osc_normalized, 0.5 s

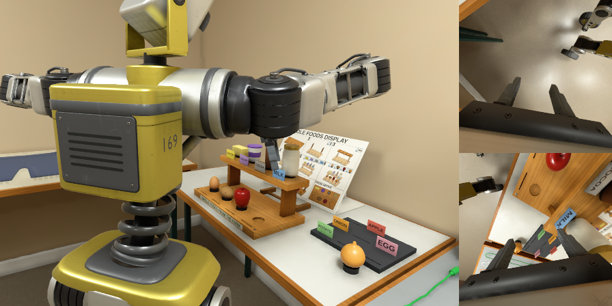R 398 -188 236, 2 -26 -97, 100 8 0, 85. L 360 311 143, 0 0 -100, -98 -19 0, 59. Base. Camera -445 -295 462, 93 28 -24, 30 -95 3

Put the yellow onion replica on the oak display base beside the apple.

[-0.374, -0.610, -0.112, 0.000, 0.000, 0.000, -0.55, 0.000, 0.000, 0.000, 0.000, 0.000, 0.000, -0.07, 0.000, 0.000, 0.000]
